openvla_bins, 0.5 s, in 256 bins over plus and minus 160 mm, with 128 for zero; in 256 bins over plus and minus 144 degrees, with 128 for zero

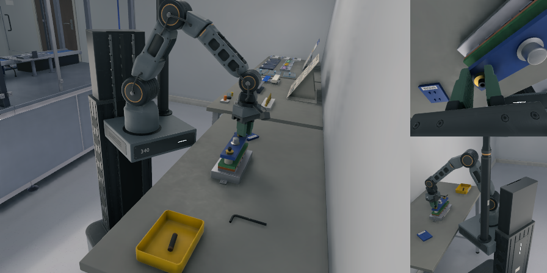R 145 -19 1049, -5 91 41, -77 22 -60, 20. Base. Camera 520, 6 -91 -41

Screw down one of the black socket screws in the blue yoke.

113 122 139 128 128 128 50 128 128 128
